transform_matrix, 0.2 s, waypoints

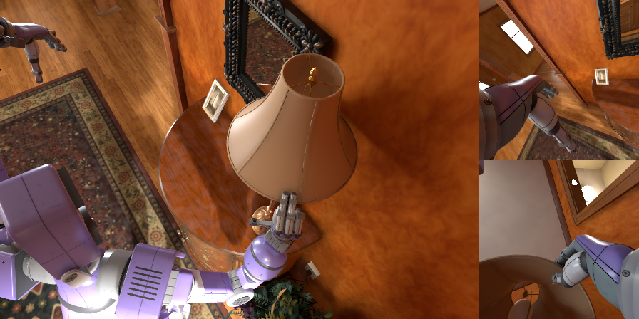R 220 -469 603, 56 3 83, -83 -6 56, 1, tips 15 36 124, 24 51 125, 6 52 125, -10 40 63. L 446 193 635, 0 0 -100, -100 0 0, 96, tips 15 12 123, 21 -106 124, 4 -106 125, -13 -107 122. Camera -82 -401 1246, 50 8 -87, 20 -98 3
right matrix: -0.064 -0.828 0.556 0.220 0.998 -0.055 0.033 -0.469 0.003 0.557 0.830 0.603; gripper: 0.001; thumb: 0.015 0.036 0.124; index: 0.024 0.051 0.125; middle: 0.006 0.052 0.125; ring: -0.010 0.040 0.063
left matrix: 0.001 -1.000 -0.001 0.446 -1.000 -0.001 0.000 0.193 0.000 0.001 -1.000 0.635; gripper: 0.096; thumb: 0.015 0.012 0.123; index: 0.021 -0.106 0.124; middle: 0.004 -0.106 0.125; ring: -0.013 -0.107 0.122

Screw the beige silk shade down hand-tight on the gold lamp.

right matrix: 0.248 -0.805 0.539 0.226 0.969 0.204 -0.141 -0.424 0.003 0.557 0.830 0.603; gripper: 0.000; thumb: 0.015 0.038 0.123; index: 0.023 0.051 0.125; middle: 0.006 0.050 0.124
left matrix: 0.001 -1.000 0.000 0.447 -1.000 -0.001 -0.001 0.193 0.001 0.000 -1.000 0.635
